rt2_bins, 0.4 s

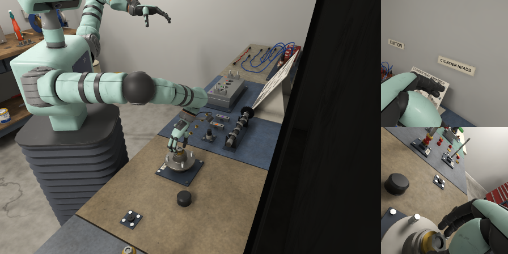R 450 -191 112, 0 0 -100, -75 -66 0, 33, tips 13 17 104, 18 63 105, 3 62 105. L 376 157 500, 44 -73 -52, -89 -45 -11, 81, tips 13 10 103, 18 -89 104, 3 -89 105. Base. Camera 458 -918 727, 4 82 -58, 100 -5 0

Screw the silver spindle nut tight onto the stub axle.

0 128 129 127 128 128 94 187 128 133 128 128 124 128 128 121 127 128 128 128 128 128 128 0 128 128 128 128 128 128 128 128 128 128 128 128
